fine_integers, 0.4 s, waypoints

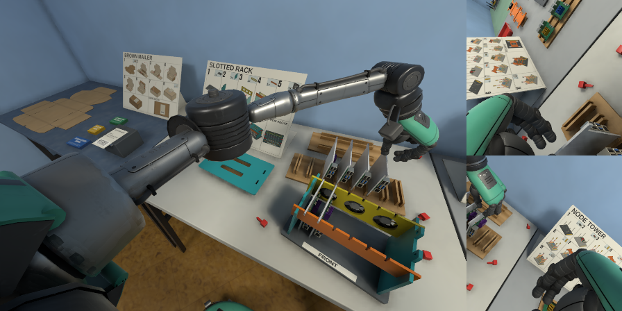R 380 -356 1128, 0 0 -100, 100 1 0, 12, tips 15 34 125, 24 60 126, 6 61 125, -10 40 66, -21 39 60. L 612 -149 953, 31 6 -95, -1 100 6, 12, tips 15 -33 124, 24 -60 126, 6 -60 125, -10 -40 66, -22 -39 59. Base. Head 28 37. Camera 136 40 1290, 62 37 -69, 46 -88 -6
38019,-35635,112844,-22051,-22314,10,1154,1510,3362,12465,2389,5978,12576,626,6055,12509,-986,4034,6579,-2143,3926,5961,61237,-14931,95264,31,28276,869,1175,1472,-3329,12430,2382,-5986,12568,613,-6021,12533,-993,-3998,6633,-2162,-3934,5937,0,0,0,4862,6418

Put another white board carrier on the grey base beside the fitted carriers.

38018,-35578,112856,-22044,-22320,7,1211,1508,3355,12466,2332,5998,12534,628,6045,12503,-990,4042,6537,-2126,3932,5956,61411,-14792,93325,-25,28159,712,1205,1537,-3227,12459,2388,-6005,12573,587,-5994,12556,-989,-4003,6689,-2058,-3927,5948,4,7,-1,4862,6418
